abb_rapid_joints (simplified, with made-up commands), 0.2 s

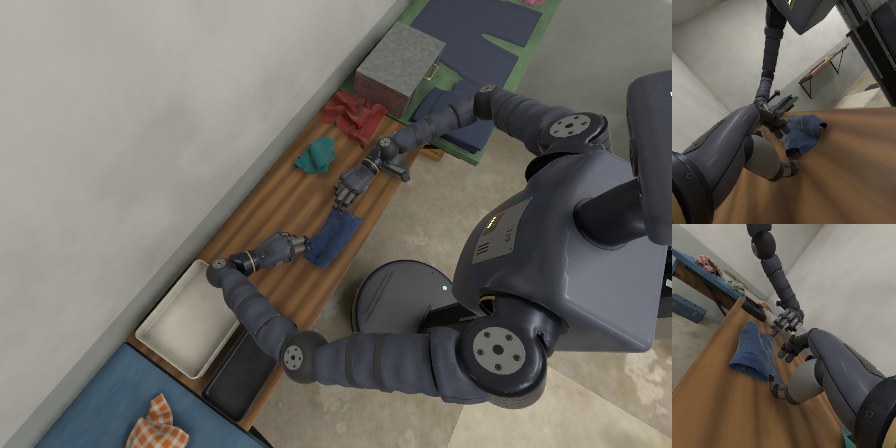R joints 42 47 -78 95 -27 26 73, 454 -41 31, 14 60 -79, 16 77 61, 40, tips 15 20 124, 24 74 125, 6 75 125, -10 40 66, -22 39 60. L joints 54 29 -71 43 -42 99 64, 485 155 37, -30 -54 -79, 39 68 -62, 44, tips 15 -16 125, 24 -75 125, 6 -75 125, -10 -40 66, -22 -39 60. Torso joints 716. Base. Camera 311 347 876, 14 -35 -92, -85 -52 7
T_ROB_R: MoveAbsJ [42.0,47.1,-78.5,95.2,-27.3,25.6,73.4], v10, fine, tool0;
T_ROB_R: g_MoveTo 39.8;
T_ROB_R: Set_thumb [15.0,19.6,124.2];
T_ROB_R: Set_index [23.8,74.2,125.4];
T_ROB_R: Set_middle [6.2,74.6,125.2];
T_ROB_R: Set_ring [-10.2,40.1,66.2];
T_ROB_R: Set_little [-21.7,39.0,59.7];
T_ROB_L: MoveAbsJ [54.3,29.3,-70.6,43.3,-42.3,99.3,64.3], v10, fine, tool0;
T_ROB_L: g_MoveTo 44.3;
T_ROB_L: Set_thumb [15.4,-15.8,124.7];
T_ROB_L: Set_index [23.8,-74.8,125.4];
T_ROB_L: Set_middle [6.2,-75.3,125.4];
T_ROB_L: Set_ring [-9.9,-40.3,66.2];
T_ROB_L: Set_little [-21.5,-39.0,60.0];
Set_torso [715.9];
Set_base [0.0,0.0,0.0];

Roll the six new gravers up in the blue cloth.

T_ROB_R: MoveAbsJ [42.0,46.7,-78.5,94.9,-27.3,25.4,73.4], v20, fine, tool0;
T_ROB_R: g_MoveTo 40.4;
T_ROB_R: Set_thumb [15.1,18.9,124.2];
T_ROB_R: Set_index [23.8,74.1,125.4];
T_ROB_R: Set_middle [6.3,75.0,125.2];
T_ROB_R: Set_ring [-10.7,40.2,65.9];
T_ROB_R: Set_little [-21.8,39.0,59.4];
T_ROB_L: MoveAbsJ [53.9,28.4,-71.0,42.6,-42.7,99.4,63.5], v50, fine, tool0;
T_ROB_L: g_MoveTo 39.1;
T_ROB_L: Set_thumb [15.4,-19.8,124.7];
T_ROB_L: Set_index [23.8,-72.8,125.4];
T_ROB_L: Set_middle [6.2,-73.3,125.3];
T_ROB_L: Set_ring [-9.9,-40.3,65.2];
T_ROB_L: Set_little [-21.5,-39.0,59.0];
